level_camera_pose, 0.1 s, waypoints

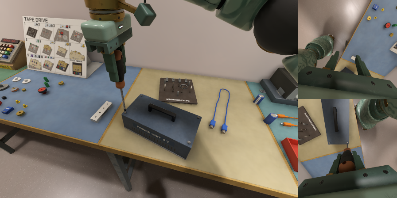R -78 173 284, -1 100 0, -30 -1 -96, 33. L -360 131 235, 0 100 0, 0 0 100, 50. Base. Head 0 43. Camera 1255, 0 68 73, 100 0 0
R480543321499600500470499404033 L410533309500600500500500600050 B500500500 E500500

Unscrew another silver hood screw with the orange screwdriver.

R480546321499600500471500404000 E497501
